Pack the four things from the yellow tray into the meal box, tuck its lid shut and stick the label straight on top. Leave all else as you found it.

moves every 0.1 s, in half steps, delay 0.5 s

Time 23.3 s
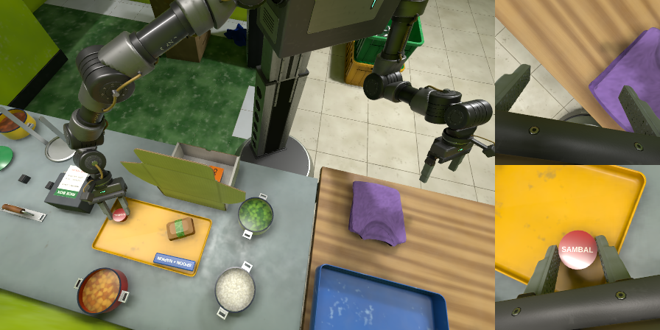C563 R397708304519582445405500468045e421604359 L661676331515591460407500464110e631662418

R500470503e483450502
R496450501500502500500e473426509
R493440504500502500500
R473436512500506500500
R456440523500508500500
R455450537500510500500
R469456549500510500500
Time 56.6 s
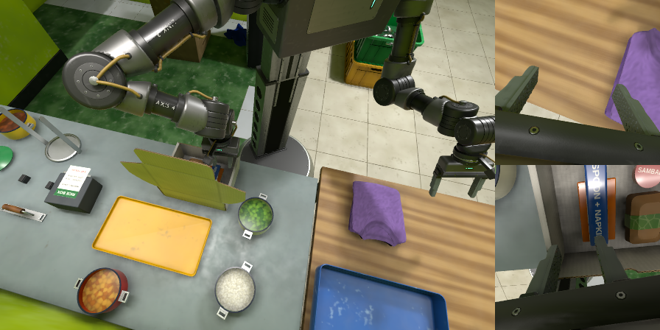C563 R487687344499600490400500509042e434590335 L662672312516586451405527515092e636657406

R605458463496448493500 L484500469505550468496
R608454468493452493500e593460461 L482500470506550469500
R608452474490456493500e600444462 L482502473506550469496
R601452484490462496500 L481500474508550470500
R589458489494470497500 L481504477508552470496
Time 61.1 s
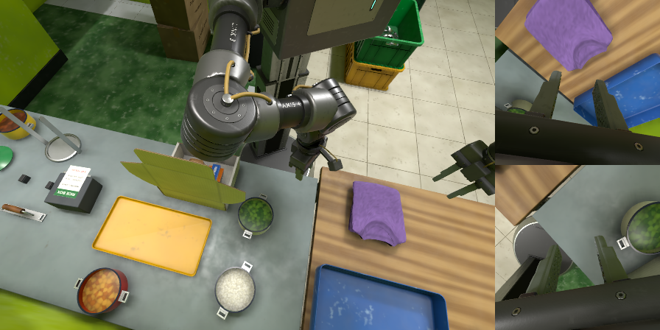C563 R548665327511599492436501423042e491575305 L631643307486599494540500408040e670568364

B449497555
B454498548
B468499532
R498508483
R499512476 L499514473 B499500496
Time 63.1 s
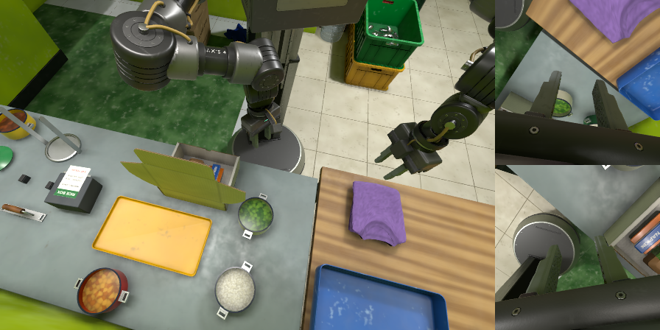C563 R513665356509599490422501438042e456575342 L590643319485599497521500402040e642568369

B500500439
B500500449
L503500500 B500500459
R504500499 L504500499 B500500470
B501500482
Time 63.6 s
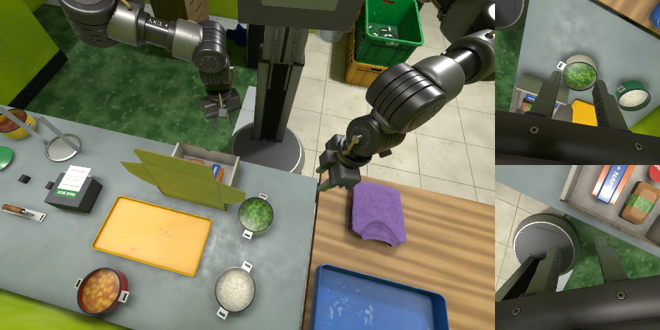C563 R484665368506599488407501462042e426575372 L548643311484599501493500400040e612568345

L506500500
R503500497 L507500499
L504500499
hold
hold
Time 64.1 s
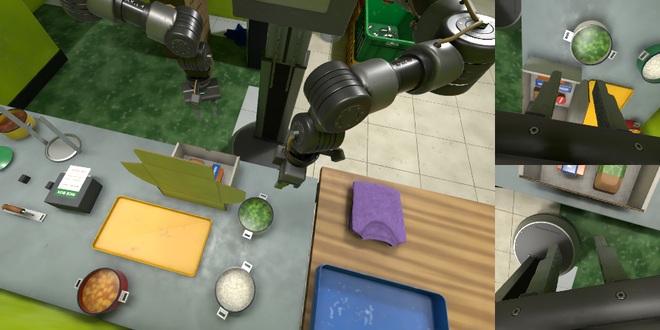C563 R470665379504599487403501477042e411575395 L524643313485599504477500403040e589568335

hold
R492496494500498500500 L487502498501500501500e490496501
R482488484500494500500 L473506495501500504500e479490504
R465478467501486501500 L444508490504498513500e469488505
R449470455501478501500 L417508488505498520500e453498509
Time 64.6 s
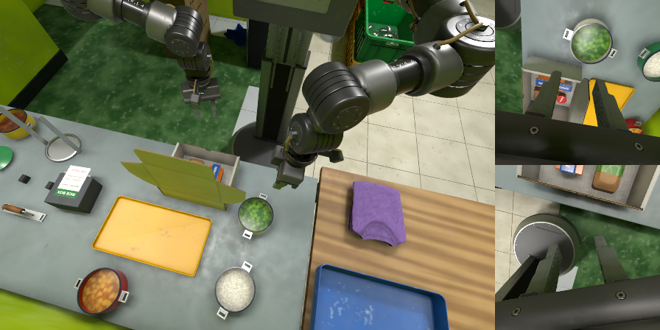C563 R470665379504599487403501478042e411575395 L524643312485599504477500403040e589568334

R433462442501468501500 L407500484501500507500
R425460436504460502500 L413494484496504487500
R421456432503452500500 L429490490495506483500
R418456435503448500500 L452490496495504489500e409482541
R421456435500446500500 L480494497
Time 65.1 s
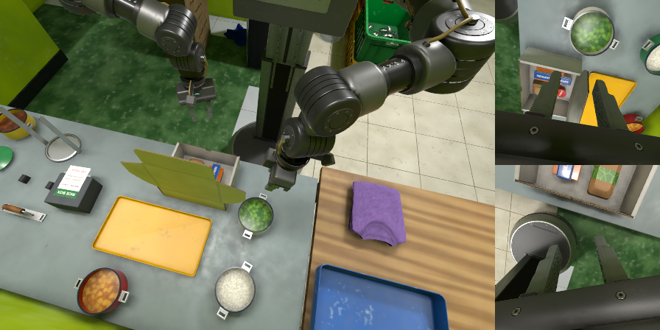C563 R464661373505599488405501469042e407572399 L515644311477597506478501402040e583566335

R428456431500444500500
R428460431499444499500
R424466429499444499500
R415474429496446498500
R415480429494452497500
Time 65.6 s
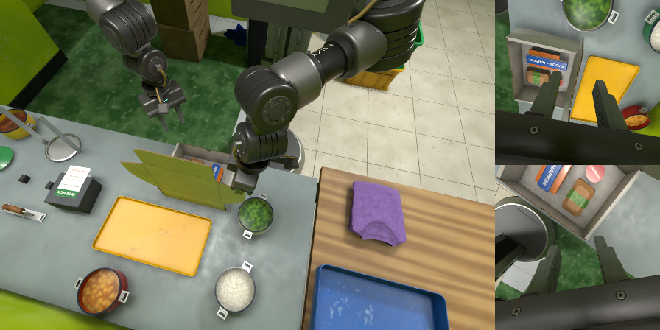C563 R445651357509599493424502435042e402564405 L499643309485599504475500403040e558563344

R421490435494460497500
R432496441496468498500
R451500455497478500500
R470500468499488501500
R486502486
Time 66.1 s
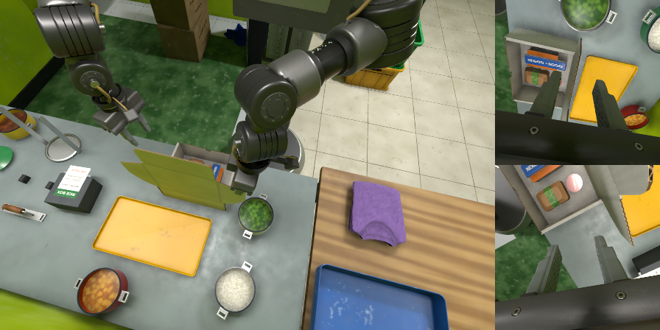C563 R428644342513599496456502410042e405559403 L500643308485599504475500403040e558563344

R493502496
hold
hold
hold
R506506497 L497508500
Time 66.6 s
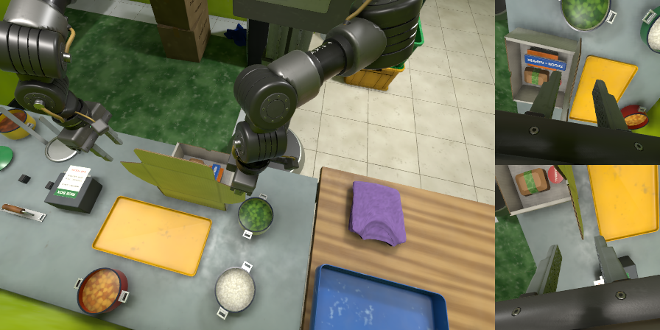C563 R415643330515599497475501403042e415559392 L500643308485599504475500403040e558563344

R513516496500500500496 L493520501500500500497
R520536492 L487538504
R524550491500498500491 L483552502
R521560491 L484560501500498500500
R517558495500500500496 L487558501500498500489
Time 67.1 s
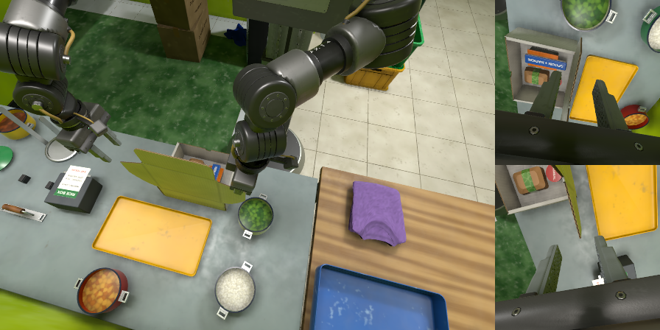C563 R415643330515599496475500403042e415560392 L500643308485599504475500403040e558563344

R510546499 L494544500
R507530499 L496528501
R503514500 L499514501
hold
L500500500
